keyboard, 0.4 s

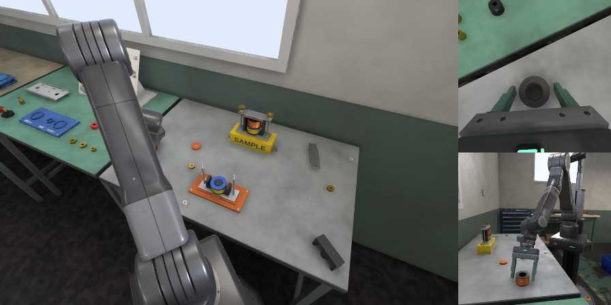R -349 682 688, -34 87 36, 73 1 69, 79. Base. Head -27 47. Camera 1508, 0 73 68, 100 0 0

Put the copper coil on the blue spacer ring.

> a1 w1 x48
